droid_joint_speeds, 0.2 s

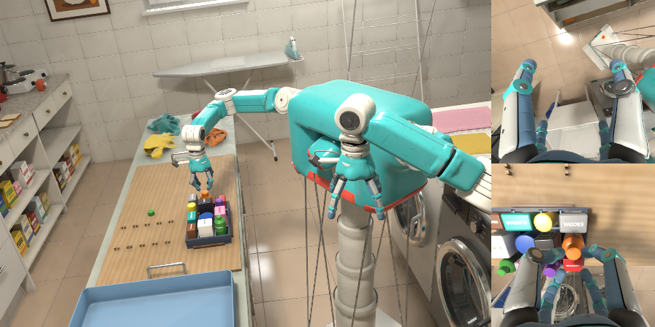R joints 28 79 -31 116 -99 89 24, 370 -419 154, 0 0 -100, -97 -25 0, 36, tips 0 -25 123, 26 0 123, 0 25 123, -25 0 123. L joints 77 81 -35 120 -62 115 -25, 327 321 422, 0 0 -100, 0 -100 0, 126, tips 0 73 123, 73 0 123, 0 -73 123, -73 0 123. Torso joints 561. Base. Camera 935 913 996, -44 -76 -47, -83 55 -12

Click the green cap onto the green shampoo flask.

[0.04, -0.04, -0.02, -0.03, -0.01, 0.03, 0.00, 0.71, 0.000, 0.000, 0.000, 0.000, 0.000, 0.000, 0.000, 0.000, 0.000, 0.000, 0.000, 0.000, -0.02, -0.01, -0.01, -0.04, -0.03, 0.00, -0.04, 0.00, 0.000, 0.000, 0.000, 0.000, 0.000, 0.000, 0.000, 0.000, 0.000, 0.000, 0.000, 0.000, 0.000, 0.045, 0.000, 0.09]
